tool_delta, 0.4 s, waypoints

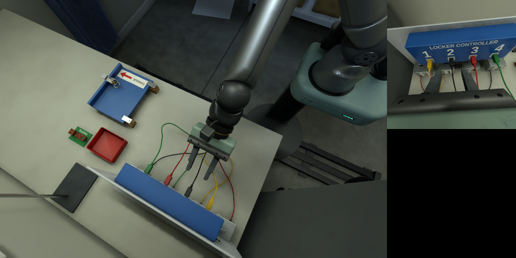R -11 531 72, -38 63 -67, -87 -1 48, 43. Camera 733, -4 94 34, 100 5 0

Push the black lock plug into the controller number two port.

R513501428501500500567
